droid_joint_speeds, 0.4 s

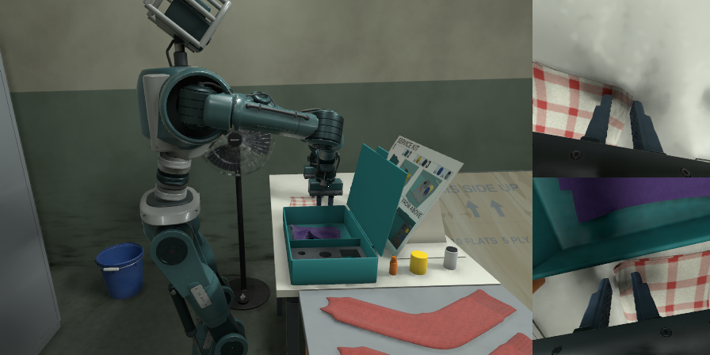R joints 79 17 -110 81 83 -65 -7, 468 -50 842, 0 2 -100, -97 26 0, 25. L joints 83 22 -117 70 95 -60 -58, 529 147 840, 0 -1 -100, 96 -28 0, 25. Torso joints 464. Base. Camera -21 -1085 1309, 25 93 -28, 96 -27 -3

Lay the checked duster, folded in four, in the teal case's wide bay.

[0.04, 0.01, 0.03, 0.00, 0.04, -0.05, -0.03, 0.77, 0.04, -0.01, 0.03, -0.02, 0.03, -0.06, -0.03, 0.78, 0.000, 0.000, 0.000, 0.000]
